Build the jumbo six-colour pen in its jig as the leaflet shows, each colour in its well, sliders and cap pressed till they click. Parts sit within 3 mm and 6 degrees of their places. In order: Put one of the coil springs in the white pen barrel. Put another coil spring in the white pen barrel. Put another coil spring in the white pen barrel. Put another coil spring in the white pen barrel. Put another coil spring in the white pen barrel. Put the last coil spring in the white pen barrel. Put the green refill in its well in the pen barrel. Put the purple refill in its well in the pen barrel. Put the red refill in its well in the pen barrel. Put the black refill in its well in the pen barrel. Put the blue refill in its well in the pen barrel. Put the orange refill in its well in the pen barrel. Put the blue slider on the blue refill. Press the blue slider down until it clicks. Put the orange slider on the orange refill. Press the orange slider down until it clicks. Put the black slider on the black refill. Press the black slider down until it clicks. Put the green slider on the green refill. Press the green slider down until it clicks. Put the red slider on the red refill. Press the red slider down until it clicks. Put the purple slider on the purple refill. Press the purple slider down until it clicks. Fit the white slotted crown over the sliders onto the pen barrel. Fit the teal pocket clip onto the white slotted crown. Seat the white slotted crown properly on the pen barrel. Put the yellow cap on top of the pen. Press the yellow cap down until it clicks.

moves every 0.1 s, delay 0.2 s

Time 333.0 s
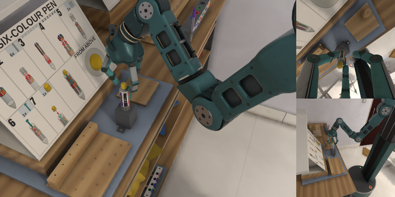C547 R485652404499600500600500493044t500470652i526515653m473515653e539631361

R502482489500501499500t500501500i499500500m500500499
R504487481500503499500t500498501m496502501
R506492474500504500500i507504503m493504503
R507496472500504500500
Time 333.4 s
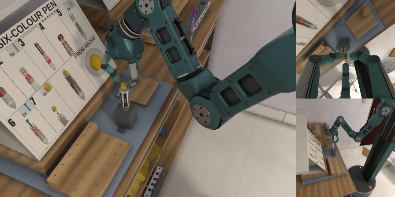C547 R486646400500600500600500491030t500475651i519511651m481511650e538631360

R506498477500503500500
R504499484500502500500
R502500492
hold
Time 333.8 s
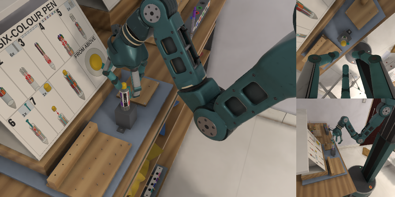C547 R489644389500600500599500486040t500472652i524514653m476514652e541633354

hold
hold
hold
hold
hold
